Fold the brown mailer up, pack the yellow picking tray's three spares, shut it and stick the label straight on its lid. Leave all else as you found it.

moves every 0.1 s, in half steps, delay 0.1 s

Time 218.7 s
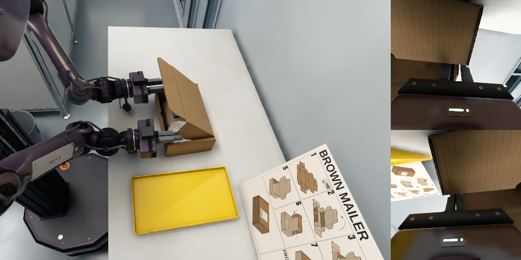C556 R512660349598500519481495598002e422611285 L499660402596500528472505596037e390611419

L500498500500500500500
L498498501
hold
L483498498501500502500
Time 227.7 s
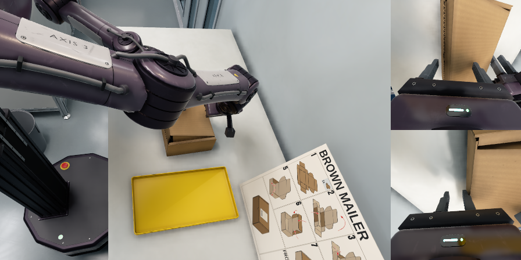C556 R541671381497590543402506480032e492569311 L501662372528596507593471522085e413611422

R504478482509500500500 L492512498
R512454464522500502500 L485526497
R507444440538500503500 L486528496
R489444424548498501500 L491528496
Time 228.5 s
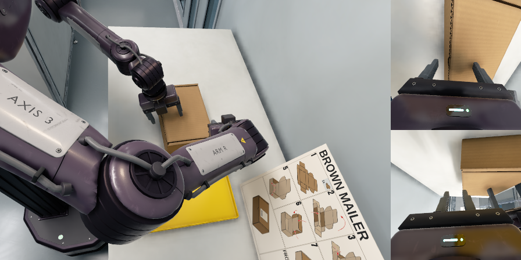C556 R539652356496558581402515484032e482569264 L499670371529595507593470522085e412610424

R464454399544496488500 L496496502
R461460396540496486500 L496482502
R453466396534496482500 L505466509488488495500
R449472396528498476500 L515454524472468481500
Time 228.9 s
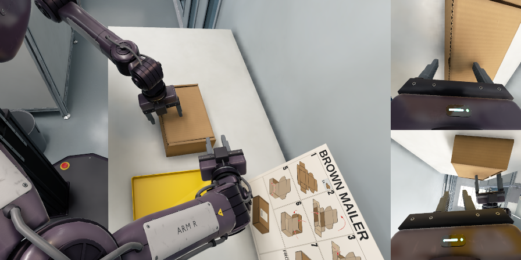C556 R532642333498531595405529488032e469568247 L499668371529595506593470523085e410611424

R445478398522498470500 L522448536461456473500
R441484398517500468500 L524446541457452471500e424506481
R439490399511502465500 L532454535461448473500e450504470
R437498400505502459500 L547462520467442481500e496504468
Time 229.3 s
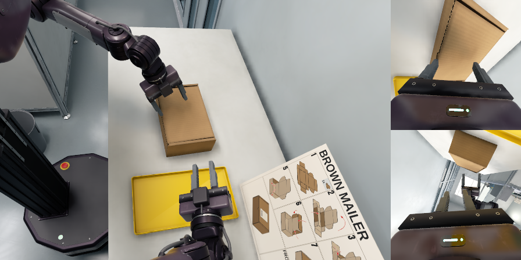C556 R520638310503517599414551494032e456564236 L505657379548588492571467562085e396612421

R437506400502504456500 L560472507472438490500e539506470
R437512400497506456500 L566480497474436498500
R437514402493508456500 L568482491475434500500
R435516403491512457500 L566482492478434501500
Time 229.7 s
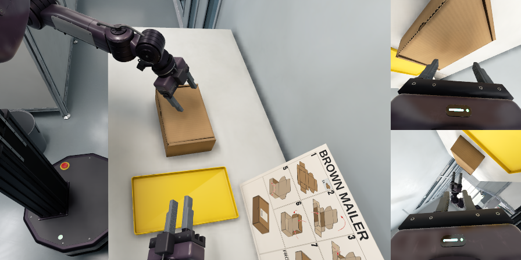C556 R507639287512515598435576496032e444559230 L519651380555583499531481593085e408612413

R434518401488516461500 L564482493478434501500
R437522400488520465500 L563482491475434500500
R442528399486524469500 L546486493480450501500
R444532399483528473500 L519492497491478500500
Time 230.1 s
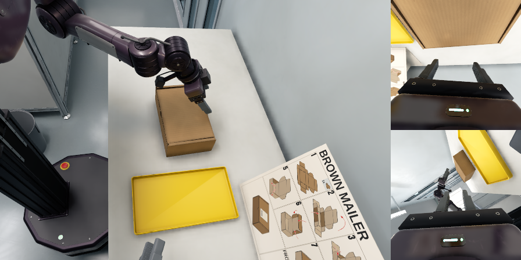C556 R494644265529519594459591494032e432563229 L533648377552584511482499598085e426608403

R444534399481532476500
R443538397478538480500e432556525
R449542396478546484500
R455546395476552490500
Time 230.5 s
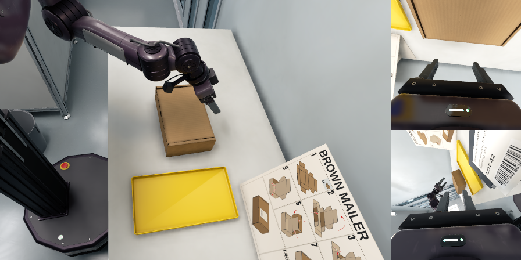C556 R483652242555526579473595488032e418572233 L534647377552585512477501597085e426608403

R464554403478550496500
R478560425481544499500
R489550454488532499500
R494526480494516501500
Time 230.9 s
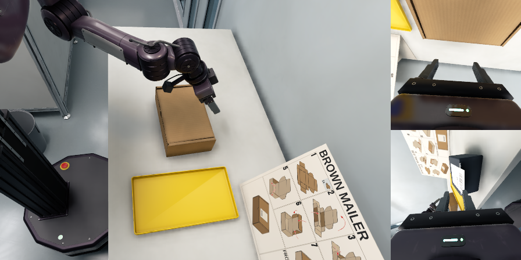C556 R477662224577533555472594483032e412579238 L534647377552585512477500597085e426608403

R496508497498506501500
hold
hold
hold
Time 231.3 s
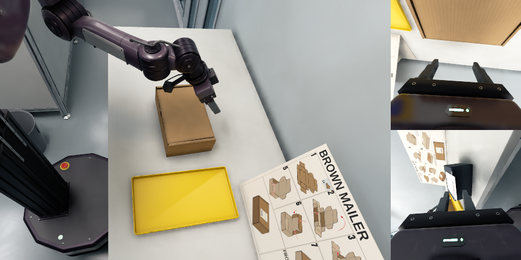C556 R477665222581534548471594483032e411581239 L535647377552585512477500597085e426608403

hold
L497500504
hold
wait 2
R516504514 L498498501500500500460
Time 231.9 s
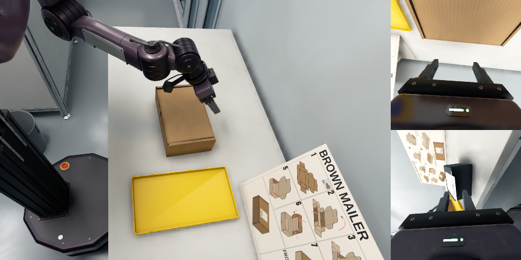C556 R477666222581534548470594483032e411581239 L535648377552585512477500597085e426608403

R534512525499498498500 L498498501500500500460
R536512524 L498498501500500500460
R526508518 L499498503500500500460
R512502510 L497498504500500500472
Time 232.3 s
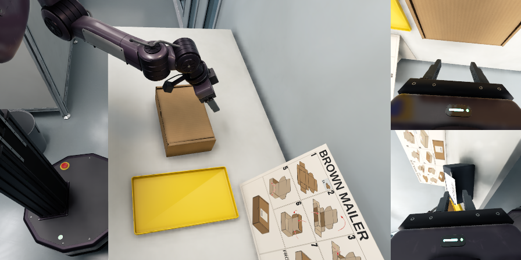C556 R483668225581534549471594482032e414582239 L535647377552585512477500597064e426608403

hold
hold
hold
R499498503
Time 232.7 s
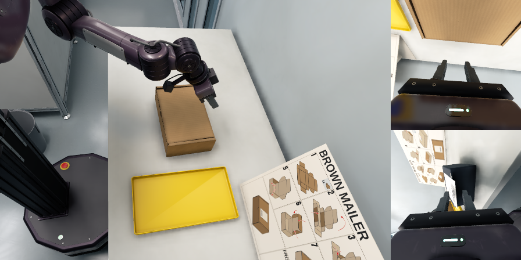C556 R485668226580534549471594482032e415582239 L535647377552585512477500597036e426608403

hold
L498498501
hold
hold
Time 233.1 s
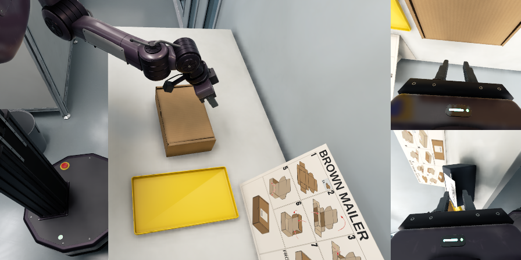C556 R485669226580534549471594482032e415582239 L535647377552585512477500597036e426608403

hold
hold
R497496504
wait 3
R496498502500500500468
hold
hold
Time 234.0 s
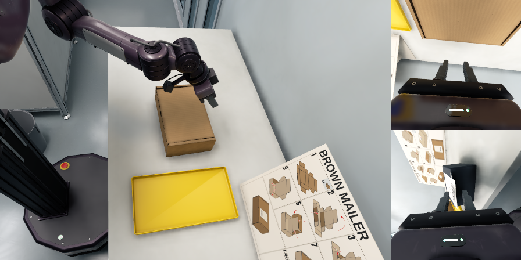C556 R485668226580534549471594482032e415581239 L535647377552585512477500597036e426608403

hold
hold
hold
hold
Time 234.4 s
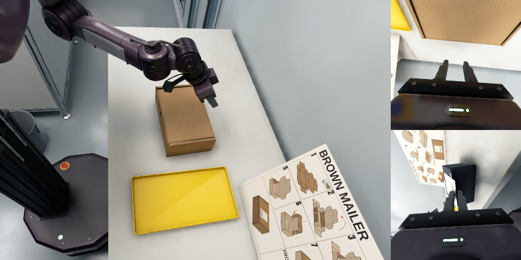C556 R485668226581533549472594482005e415581239 L535647377552585512477500597036e426608403

hold
R493502499
R486500494
R473496487
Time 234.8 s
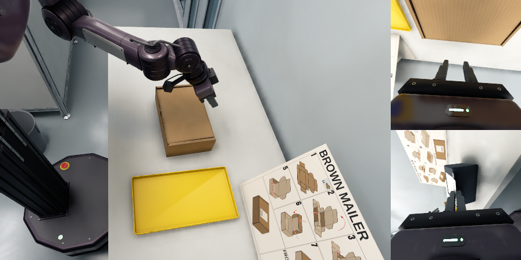C556 R485667226581532549473595483003e415582239 L535648378551585512477500597036e426608403

R459490479
R463482499
R483470545498504501500
R505460581501506497500
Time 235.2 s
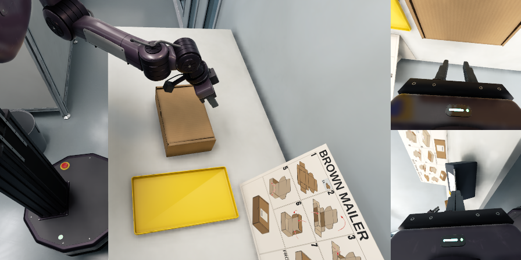C556 R480663228582533548472594483000e413573234 L534647377552585512477500597036e426608403

R511460596501506497500
R514458599501506497500
R512458600501506497500
R511458598503504496500
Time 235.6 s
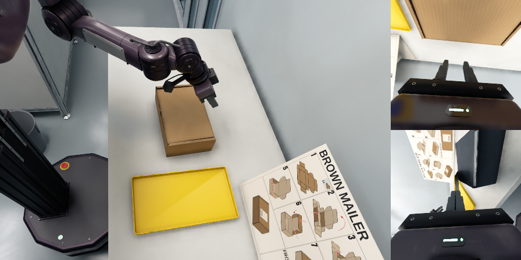C556 R483654250584532543472595485000e421558227 L535648378551585512477500597036e426608403

R511458596503504496500
R513462597503506496500
R515468601503506496500
R518476606503506496500
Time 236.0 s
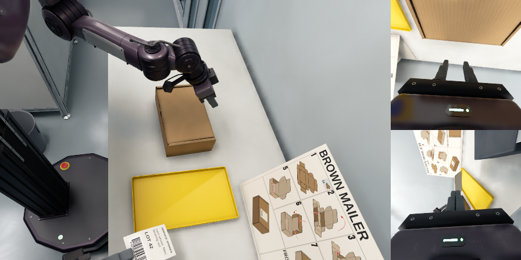C556 R486646271587529540474596487000e425555226 L535647377552585512477500597036e426608403

R520484610502506495500
R523492610502506495500
R522498613503506496500
R522502613501506497500
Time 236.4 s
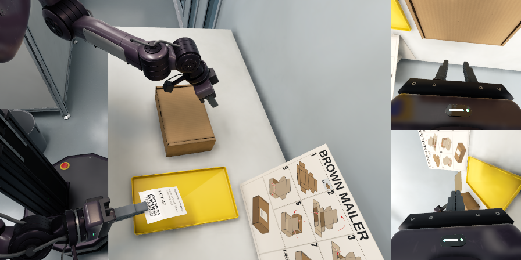C556 R492645296590525535477597490000e418567230 L535647377552585512477500597036e426608403

R523504612501506497500
R523502612503506496500
R522502613503506496500e485588569
R522504613501506497500
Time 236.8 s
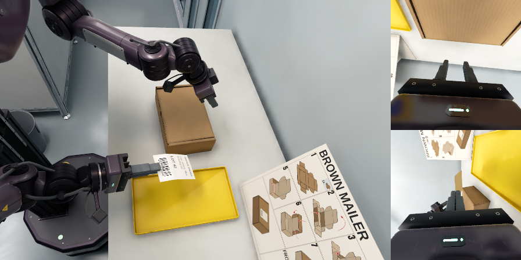C556 R497646321592522531479597493000e412586244 L535647377552585512477500597036e426608403

R523504612501506497500
R523504610501508497500
R521502611502508495500
R519504612502506495500
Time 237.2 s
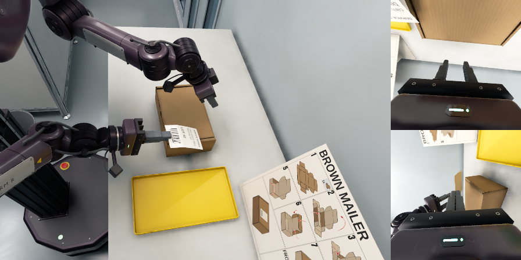C556 R502646343595520526481598494000e411600260 L535647377552585512477500597036e426608403

R517508609501506497500
R511516596502504499500
R498528581
R492528557500500500500
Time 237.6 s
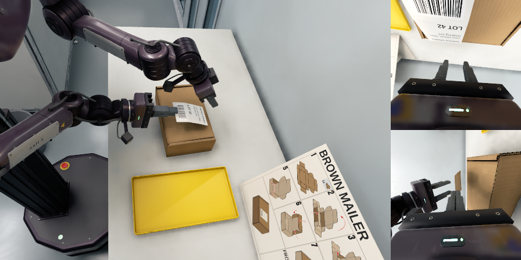C556 R506651368596517522483599496000e412611289 L535647378552585512477500597036e427608403

R493512524
R496502505
hold
hold
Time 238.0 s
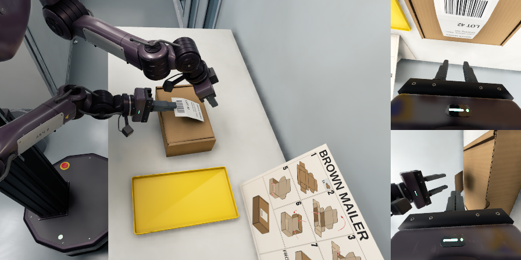C556 R505653371596517522483598496000e412611292 L535647378552585512477500597036e426608403

hold
hold
R499500498
R498502496
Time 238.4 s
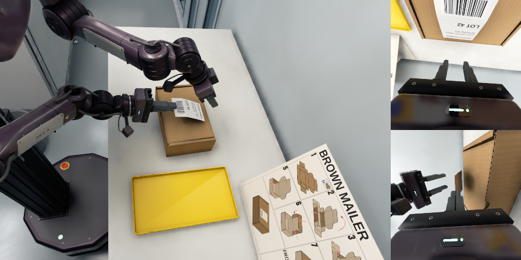C556 R505653371596517523483598496000e412611292 L535647378552585512477500597036e426608403

hold
hold
hold
R490510498 L486514499498500505500
